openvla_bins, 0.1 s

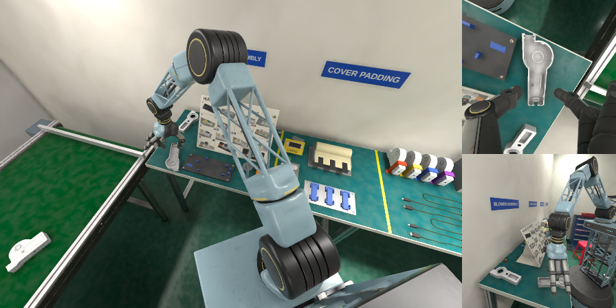R -323 -46 1073, -7 62 79, -100 -1 -8, 60, tips 0 -43 176, 30 125 157, 0 40 178, -30 125 157. Camera 1715, 0 -62 -78

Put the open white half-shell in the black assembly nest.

128 131 128 128 128 128 101 128 128 128 128 128 128 128 128 128 128 128 128
